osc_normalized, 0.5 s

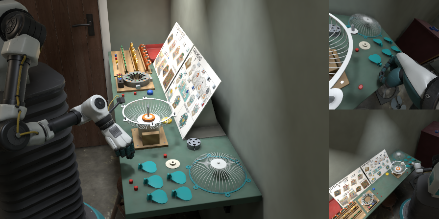R 222 -412 52, 20 1 -98, 7 -100 0, 3, tips 15 34 124, 16 61 125, 6 44 66, -10 41 58, -21 40 53. Base. Camera -338 -1302 848, 55 67 -50, 77 -64 -1

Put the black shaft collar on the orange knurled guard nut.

[0.360, 0.122, 0.596, -0.059, 0.071, 0.436, 1.00, 0.000, 0.000, 0.000, 0.000, 0.000, 0.000, 0.001, 0.003, -0.016, -0.002, 0.005, -0.007, -0.004, 0.010, -0.011, 0.000, 0.000, 0.000]
